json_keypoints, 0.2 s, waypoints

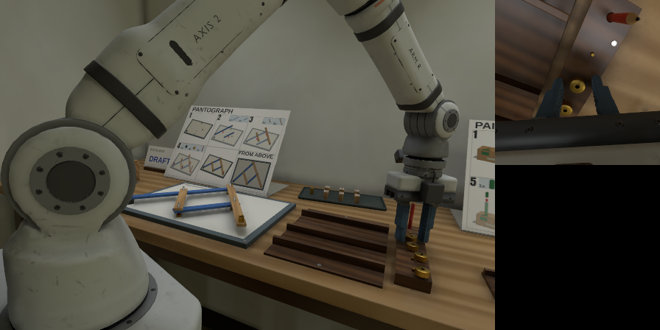R 589 -194 816, -1 0 -100, 76 -65 0, 36. Camera -25 -360 1038, 68 71 -18, 73 -68 5
{"arm": {"points": [589.2, -193.9, 935.9, 567.3, -176.1, 816.0, 609.9, -212.6, 815.9]}}

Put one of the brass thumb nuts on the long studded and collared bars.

{"arm": {"points": [589.0, -195.0, 936.7, 576.9, -184.3, 816.8, 600.5, -204.5, 816.6]}}
